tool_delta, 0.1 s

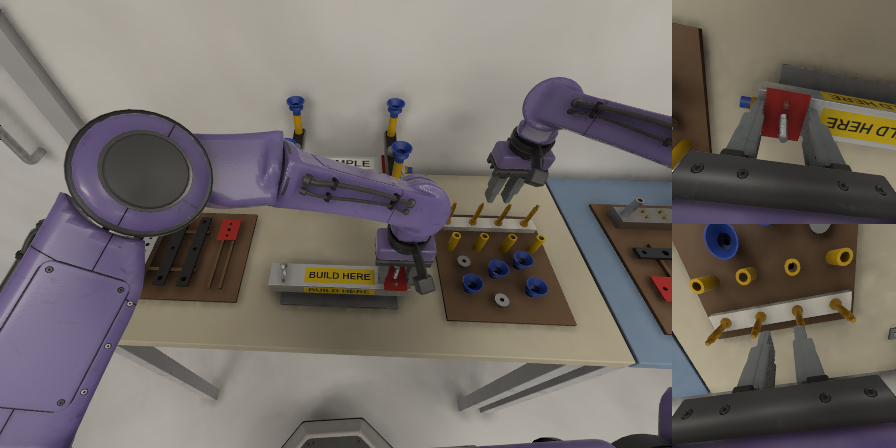R 346 494 457, 0 100 0, -100 0 3, 24. L 116 550 296, 0 100 0, -100 0 4, 43. Base. Camera 1463, 0 79 61, 100 0 0

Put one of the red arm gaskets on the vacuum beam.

R500500500 L500500501500500500490 B500500500
